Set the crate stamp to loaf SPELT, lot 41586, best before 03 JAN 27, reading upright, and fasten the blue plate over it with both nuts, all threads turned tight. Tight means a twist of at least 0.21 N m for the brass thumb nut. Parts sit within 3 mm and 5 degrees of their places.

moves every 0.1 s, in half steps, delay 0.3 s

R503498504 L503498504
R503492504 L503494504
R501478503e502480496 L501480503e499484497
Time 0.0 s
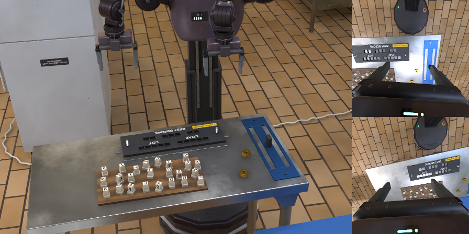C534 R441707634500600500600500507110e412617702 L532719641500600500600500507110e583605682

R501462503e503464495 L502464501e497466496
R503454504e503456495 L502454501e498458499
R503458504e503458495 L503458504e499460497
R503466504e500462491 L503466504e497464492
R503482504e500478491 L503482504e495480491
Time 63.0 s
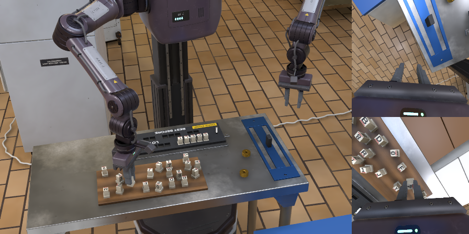C534 R452766556500600499465499406015e410657605 L596756640500600500407500537034e624653701

R537500586503604499500e486514507
R536500588500606500500e494510504
R537498586500604500500e500512500
R537500586500602500500
R538500584501602498500
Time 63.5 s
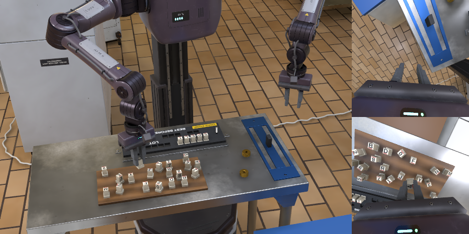C534 R459762573500600500412500453015e404658609 L596756640500600500407500537034e624654701

R536500583501604498500
R536500583502602501500
R535500585502600501500e527516484
R532500577501594498500e531512486
R527500566501580498500
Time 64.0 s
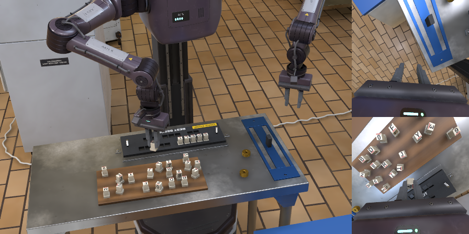C534 R470762596500600499412501547015e403663609 L596755640500600500407500537034e624653701

R520510551500560500500
R512526530500538500500
R504538515501520498500
R499542506
R499534502500502500500
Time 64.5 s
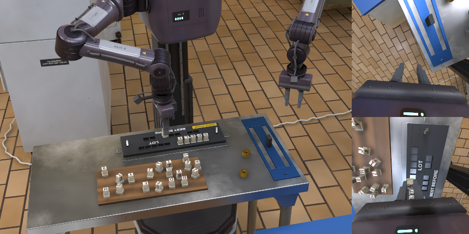C534 R479763615500600499472501596015e411668606 L596756641500600500407500537034e624653701

R497520501
R499508502
R499502502
hold
hold
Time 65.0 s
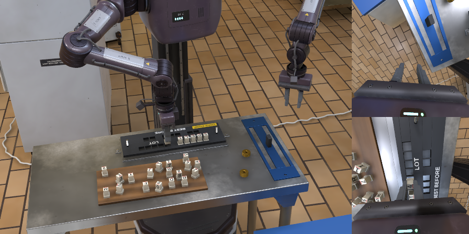C534 R479772616500600500481500598015e413673605 L596755640500600500407500537034e624653701

hold
hold
R498498499
hold
hold
R497500501
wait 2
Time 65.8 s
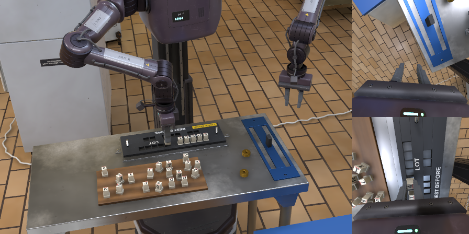C534 R480773616500600500481500598015e413673605 L596756640500600500407500537034e624653701

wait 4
R498502504
R498506504
R499508502
R499508502
R499510502
R499510502
R499510502
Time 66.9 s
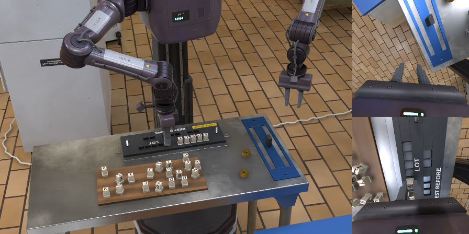C534 R479774616500600500481500598015e413674606 L596756640500600500407500537034e624653701

R499506502
R497502501
hold
hold
hold
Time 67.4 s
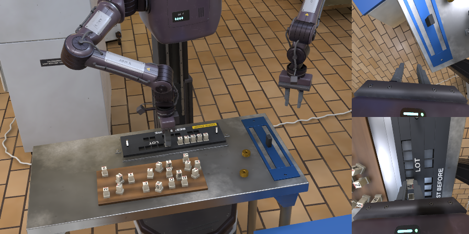C534 R480777616500600500481500598015e414675606 L596756640500600500407500537034e624653701

R499500502500500500513
hold
hold
hold
hold
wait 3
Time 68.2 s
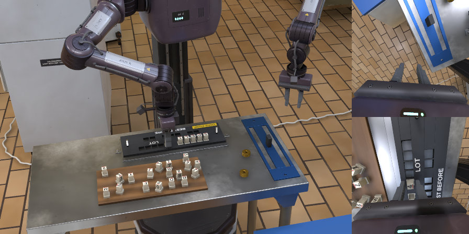C534 R480777616500600500481500598028e414675606 L596756640500600500407500537034e624653701

R497490501
R497476501
R498458499500496500500
R497446492500492500496
R492456474500482500500
R491474454500466500500e489472499
R486488427500448500500e494472499
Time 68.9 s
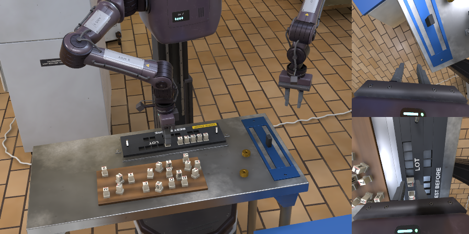C534 R480772616500600500480500598028e412673606 L596756640500600500407500537034e624653701

R484496408500436500500
R483502406500432500500
R482506412500434500500
R485510429498446499500
R489512448498462499500
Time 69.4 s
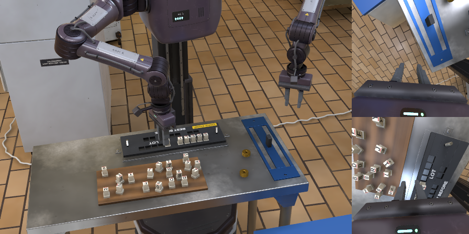C534 R477765600500600500444500583024e409666606 L596755640500600500407500537034e624653701

R493510472498478499500
R497504488498490499500
R498500499499496502500
R499498502
hold
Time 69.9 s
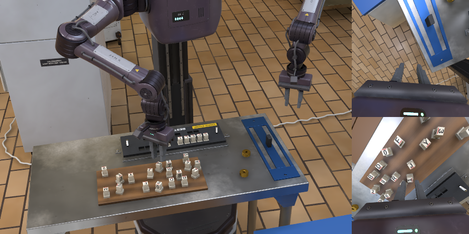C534 R473768582501600500414500552024e411664605 L596756640500600500407500537034e624653701

hold
R499508502
R498520504501498498500
R498530504
R499534502
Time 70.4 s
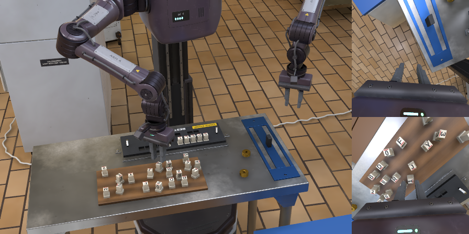C534 R473768582500600500413500550024e412664605 L596755640500600500407500537034e624653701

R499526502
R499514502e511500494
Re509496495
hold
R497498501
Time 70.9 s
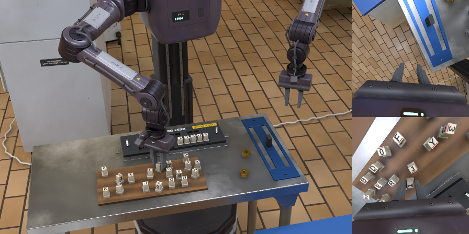C534 R473775582500600501413500549024e413668604 L596756640500600500407500537034e624653701

R497500501500500500476
hold
hold
hold
hold
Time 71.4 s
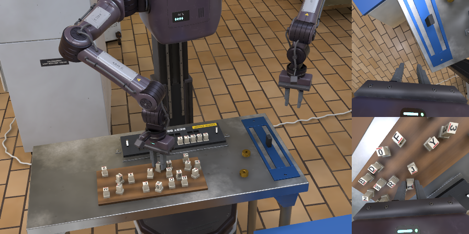C534 R473776582500600500413500549024e414667604 L596755640500600500407500537034e624653701

hold
R499498502
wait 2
R499488502
R499476502
R498454504
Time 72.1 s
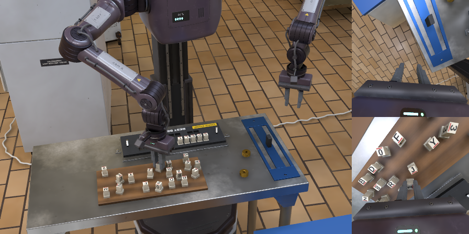C534 R473776582500600500413500549015e414667604 L596755640500600500407500537034e624653701

R498438508500504500500
R499444522500516500500
R498462541499528502500
R498480565500546500500
R498494588500564500500
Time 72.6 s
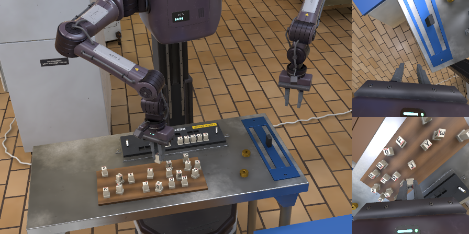C534 R473765583501600500414501552015e411664605 L596756640500600500407500537034e624653701

R499500597502572501500
R498500594502570501500e494510504
R498502579500558500500e499510502
R499510559500544500500e503512499
R499526535500526500500
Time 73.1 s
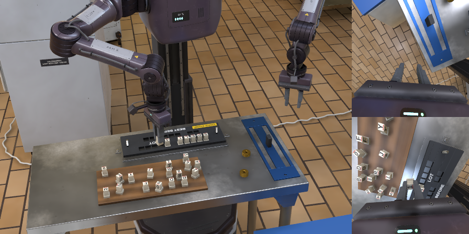C534 R473762604500600500453500588015e405665608 L596755641500600500407500537034e624653701

R499538517501512498500
R499540506
R499534502500502500500
R499522502
R499510502
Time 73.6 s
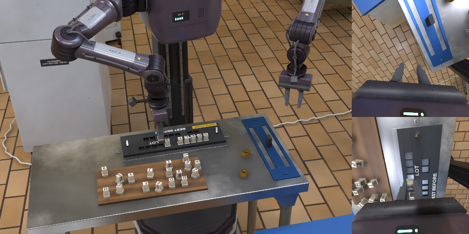C534 R473768615500600500480500598015e406669608 L596756640500600500407500537034e624653701

hold
hold
hold
hold
hold
hold
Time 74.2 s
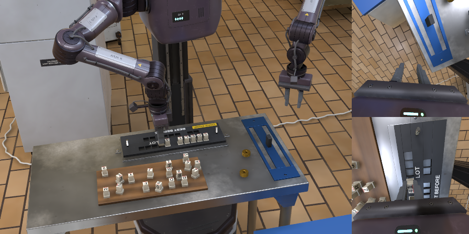C534 R474773615500600500481500598015e407671608 L596755640500600500407500537034e624653701

R497500501
R496504503
R498508504
R499508502
R499508502
R499510502
R497510501
R497508501
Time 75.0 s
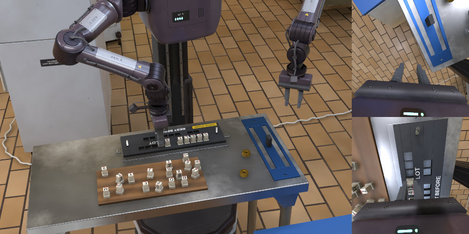C534 R473774615500600500481500598015e407672608 L596755640500600500407500537034e624653701

R499506502
hold
hold
R497500501500500500513
hold
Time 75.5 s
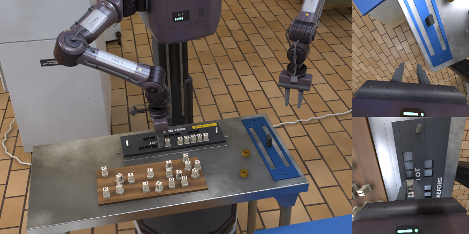C534 R474777615500600500481500598015e407673608 L596755640500600500407500537034e624653701

hold
hold
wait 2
R499488502
R499474502500498500500
R502458501500496500500
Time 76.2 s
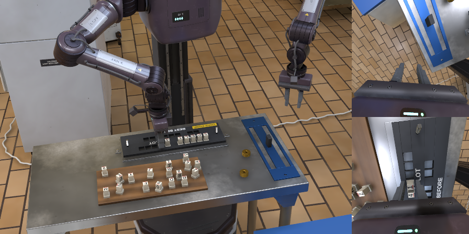C534 R473777615500600500481500598028e407673608 L596756640500600500407500537034e624653701

R506446496500490500500
R513456486500472500500e512472488
R524476476500454500500
R537490464500432500500
R547496456500412500500
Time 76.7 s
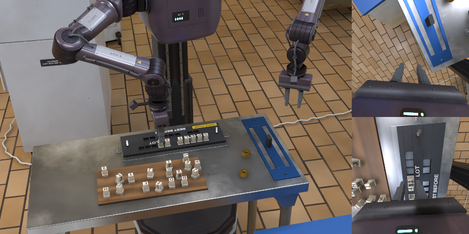C534 R474768615500600500477500597028e406670608 L596755640500600500407500537034e624653701

R552498451500404500500
R552500451498402499500e562484476
R548502454498406499500
R544504459498418499500
R532510469500436500500
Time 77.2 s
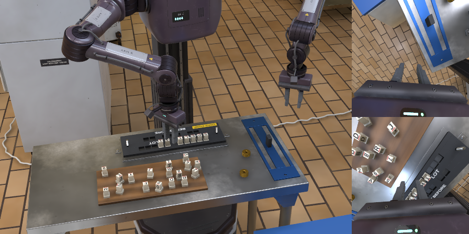C534 R485765604500600501420500560028e417666602 L596756640500600500407500537034e624653701

R521512479500454500500
R510508489498474499500
R504502497498488499500
hold
R497498501
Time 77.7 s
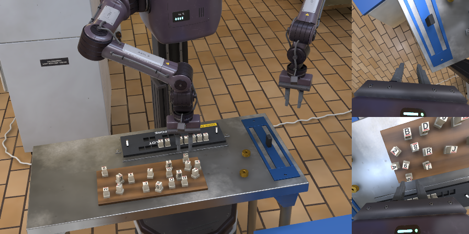C534 R496767593499600500400500494028e431664598 L596756640500600500407500537034e624653701

hold
hold
R497510501501502498500
R497522501
R497532501
R497534501
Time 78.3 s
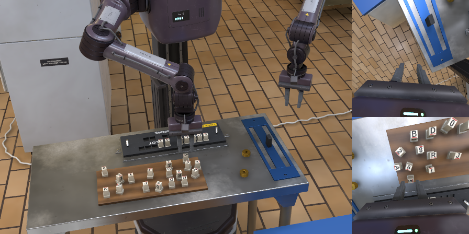C534 R496768593500600500401500489028e431664598 L596756640500600500407500537034e624653701

R496526503
R499512502
R499504502
hold
hold
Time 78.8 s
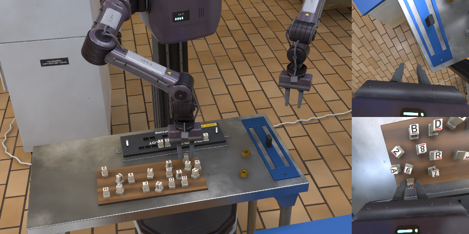C534 R496776593500600500401500490028e432668598 L596756640500600500407500537034e624653701

R497498501500500500472
hold
hold
hold
hold
hold
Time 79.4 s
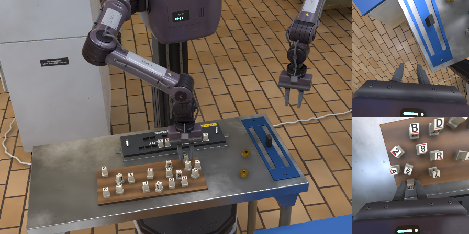C534 R496776593500600500401500490018e433668598 L596756640500600500407500537034e624653701

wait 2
R499488502
R497476501
R496454503500502500500e495470497
R493436506500506500500
R486444511500518500500
R474464519502534501500
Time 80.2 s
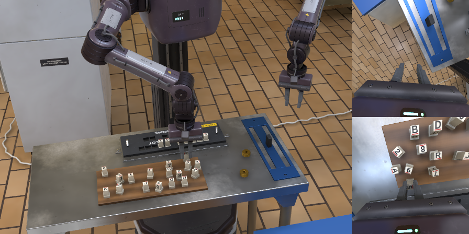C534 R496774592500600500401500490015e432667598 L596756640500600500407500537034e624653701

R458482529502558501500
R444494540500580500500
R433500548500592500500
R430500551500598500500e434506527
R432500550500598500500
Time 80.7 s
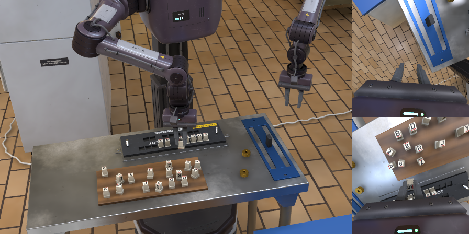C534 R491762596500600500402500518015e424662600 L596756641500600500407500537034e624653701

R438500546502590501500
R449502538502574501500
R462508529500554500500
R476524518500534500500
R489538510500518500500
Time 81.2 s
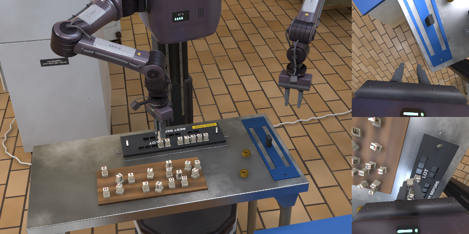C534 R473762610500600500452500588015e405665608 L596755641500600500407500537034e624653701

R496540505
R499536502
R499522502500500500500
R499510502
hold
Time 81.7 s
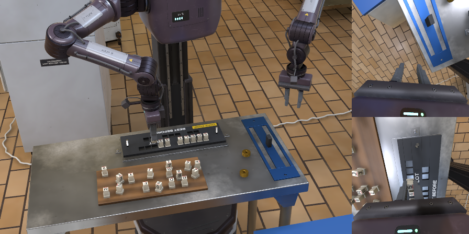C534 R468769614500600500480500598015e400668612 L596755640500600500407500537034e624653701

hold
hold
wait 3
R499500502
R498504504
R498506504
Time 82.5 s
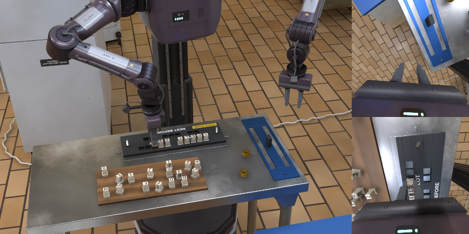C534 R468773614500600500480500598015e401670612 L596755640500600500407500537034e624653701

R497508501
R497510501
R499510502
R499508502
R499508502
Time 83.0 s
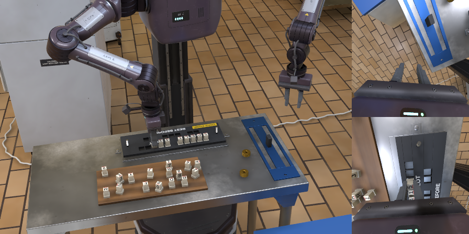C534 R467774614500600500480500598015e401671612 L596755640500600500407500537034e624653701

R499506502
hold
hold
R498500504500500500513
hold
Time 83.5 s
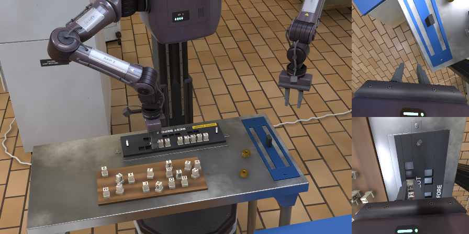C534 R468777614500600500480500598015e402672611 L596755640500600500407500537034e624653701

hold
R497500501
hold
hold
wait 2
R499488502e504490495
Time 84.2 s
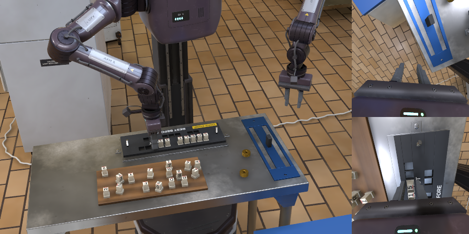C534 R467777614500600500480500598028e402672612 L596755640500600500407500537034e624653701

R499476502
R501458498
R503444493500500500496
R513454477
R524474458
R536490433
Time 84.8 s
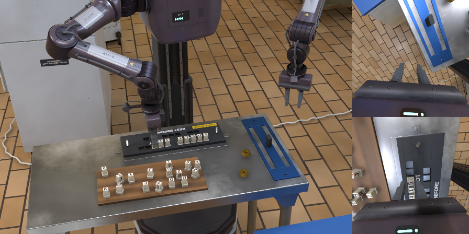C534 R468770613500600500480500598028e401669612 L596756640500600500407500537034e624653701

R545496413500498500500e557494467
R552498403e567496465
R556498400e571496467
R551502407
R544504417
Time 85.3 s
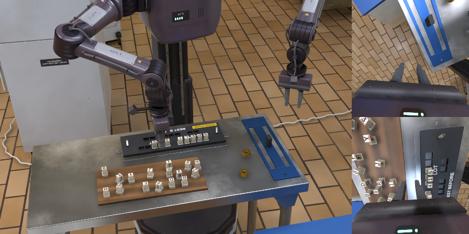C534 R477765596500600500480500598024e408666607 L596755640500600500407500537034e624653701

R534510437
R522514457498498499500
R511510476
R502504490
R499500497
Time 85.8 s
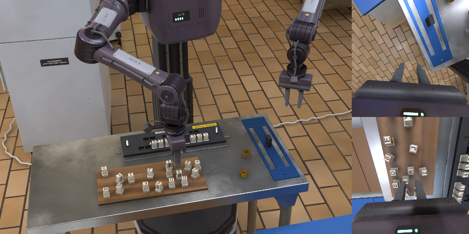C534 R489767573500600501479499598024e426667600 L596756640500600500407500537034e624653701

hold
hold
R499510502
R499520502
R497530501
R497534501
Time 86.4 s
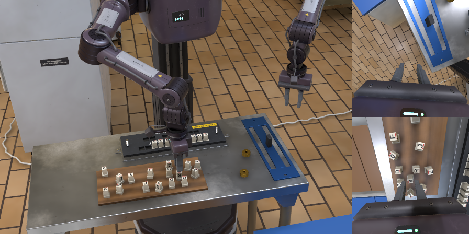C534 R490768570500600500479500598024e429668599 L596755641500600500407500537034e624653701

R498526504
R499512502500500500500
hold
hold
R497498501500500500476
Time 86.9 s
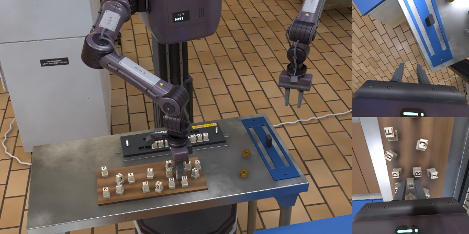C534 R491776570500600500479500598024e431671599 L596756640500600500407500537034e624653701

hold
hold
hold
hold
hold
R498500504
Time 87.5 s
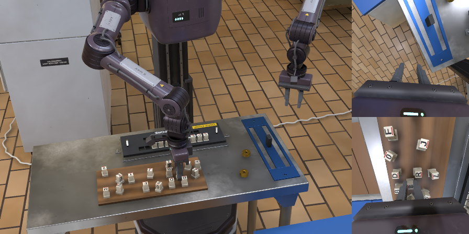C534 R490776570500600500479500598015e432672599 L596756640500600500407500537034e624653701

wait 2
R499486502
R498472504
R496448503500498500500
R493434506500490500500e491462496
R489444515500470500500
R481468526500448500500
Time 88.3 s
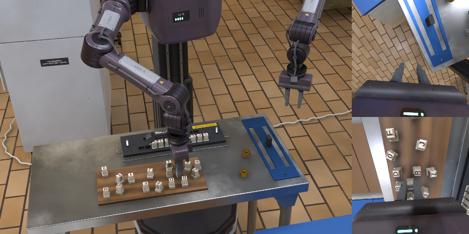C534 R491772571500600500478500598015e431670599 L596756640500600500407500537034e624653701

R473486538500424500500
R465496546500406500500
R464500549500396500500
R462500553500390500500e469478510
R464498554500390500500e469476510
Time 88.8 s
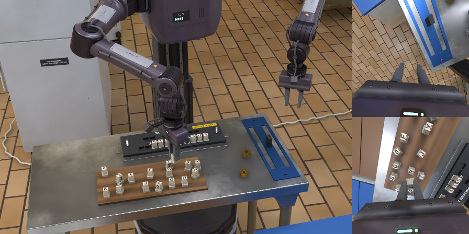C534 R486762577500600500435500576015e424662600 L596756640500600500407500537034e624653701

R464498554500390500500e473482511
R462500553502390501500e467486513
R462500553502388501500e472486513
R462500553500388500500e471492515
R464500554501388498500e458506522
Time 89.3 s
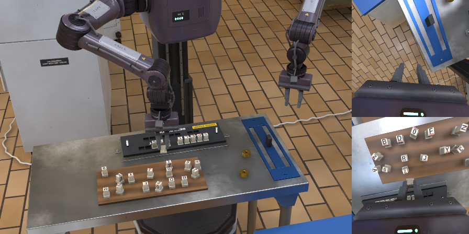C534 R476762591500600500402500482015e414657603 L596755641500600500407500537034e624653701

R464498554501392498500
R465498550500396500500e466508521
R471500542500408500500e471510519
R475504535500426500500e476508518
R483520523500450500500e490510506
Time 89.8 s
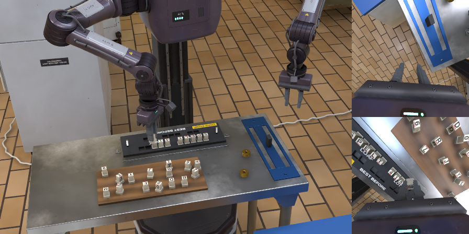C534 R467762606500600500467500406015e403656609 L596755640500600500407500537034e624653701

R489536515500470500500e503522499
R497542507500486500500e506530496 Le500498496
R499538502e506526496
R499526502
R498514504
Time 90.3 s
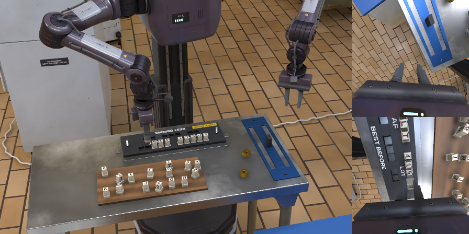C534 R462768613500600500519500402015e398659613 L596756641500600500407500537034e624655701

hold
hold
hold
hold
hold
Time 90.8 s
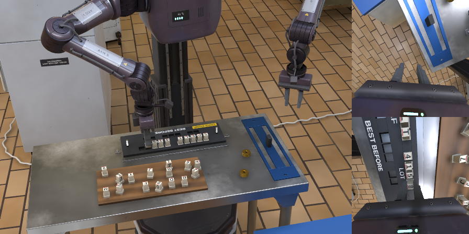C534 R462773613500600500519500402015e399663613 L596756640500600500407500537034e624653701

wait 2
R499502502
R497504501
R497506501
R499508502
R499510502
R499510502
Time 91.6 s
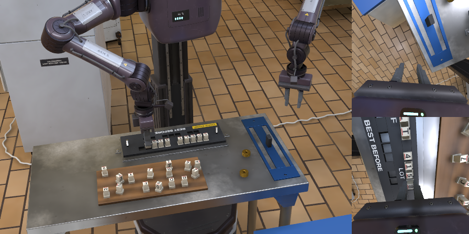C534 R462773613500600500519500402015e399663613 L596755640500600500407500537034e624653701

R499508502499500502500
R499508502
R499506502
hold
hold
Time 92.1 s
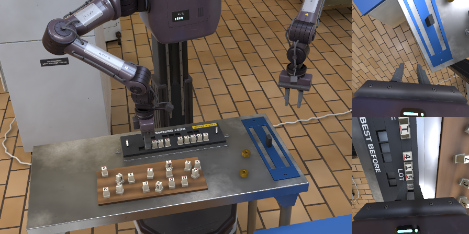C534 R462776613499600500519500402015e400665612 L596755640500600500407500537034e624653701

R499500502500500500513
hold
hold
hold
hold
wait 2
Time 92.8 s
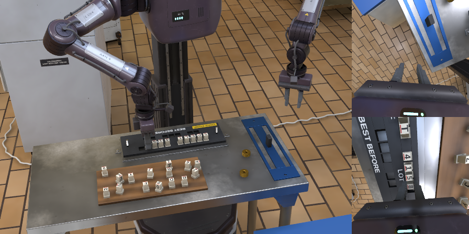C534 R462777613499600500519500402026e400665612 L596756640500600500407500537034e624653701

hold
R499490502
R499476502
R500458500
R506446496500502500500
R520456485500508500500
R535474472500514500500
